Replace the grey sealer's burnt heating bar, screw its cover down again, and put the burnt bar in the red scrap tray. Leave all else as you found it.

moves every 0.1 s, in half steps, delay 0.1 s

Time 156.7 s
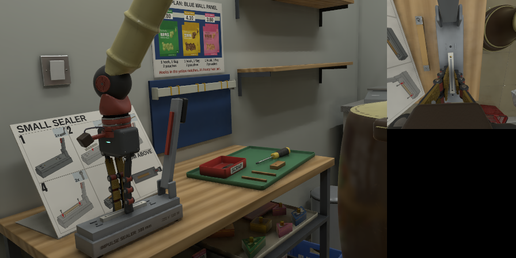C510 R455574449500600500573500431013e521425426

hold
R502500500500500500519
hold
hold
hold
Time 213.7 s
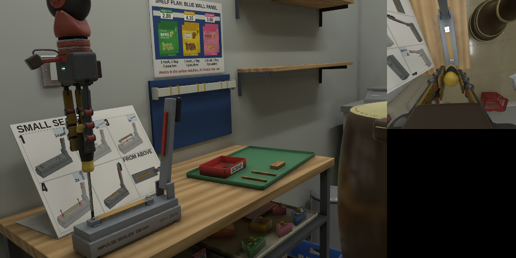C510 R441533434500600500556500417031e526405415

R508500495502608500500
R506500497502568500500
hold
hold
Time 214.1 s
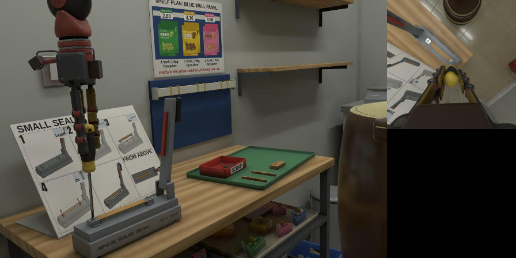C510 R441533434500600500498500400031e527404414

R504500498500502500500
hold
R506500497
hold
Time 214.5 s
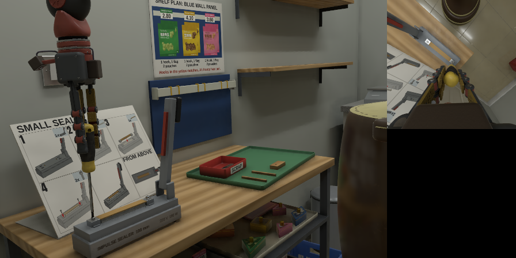C510 R441533434500600500497500400031e526404415

R504496498
R504492500500492500500
R504492500500454500500
R502492500500412500500
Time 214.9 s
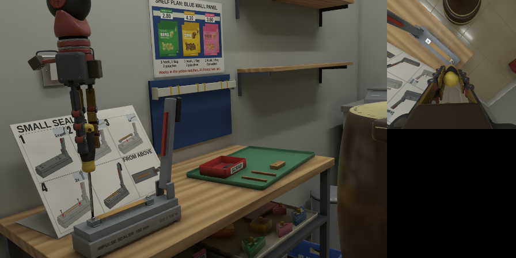C510 R441533434500600500504500400031e527404414

R500494500500390500500
R500496498498388500500
R500496498498388500500
R500496498498388500500
